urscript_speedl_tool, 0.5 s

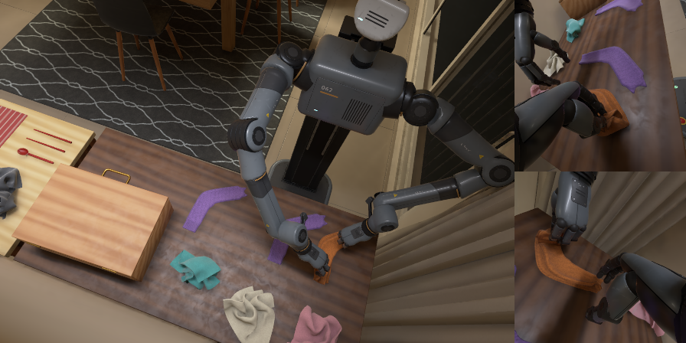R 291 1177 242, 0 100 -2, 87 -1 -50, 60, tips 17 8 123, 27 85 125, 6 85 124, -16 85 121. L 449 1214 340, 20 98 7, 92 -21 33, 0, tips 18 -45 121, 25 -60 125, 6 -56 124, -13 -51 121. Base. Camera 2074, 7 89 45, 100 -8 0

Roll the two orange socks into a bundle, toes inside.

speedl(in_tool([0.000, 0.000, 0.000, 0.00, 0.00, 0.00]), a=5) # right
rq_move(94) # right
set_thumb([0.000, 0.000, 0.000]) # right
set_index([0.000, 0.000, 0.000]) # right
set_middle([0.000, 0.000, 0.000]) # right
set_ring([0.000, 0.000, 0.000]) # right
speedl(in_tool([0.002, -0.055, 0.006, -0.42, 0.00, 0.04]), a=5) # left
rq_move(255) # left
set_thumb([0.000, 0.000, 0.000]) # left
set_index([0.000, 0.000, 0.000]) # left
set_middle([0.000, 0.000, 0.000]) # left
set_ring([0.000, 0.000, 0.000]) # left
set_base([0.000, 0.000, 0.000])
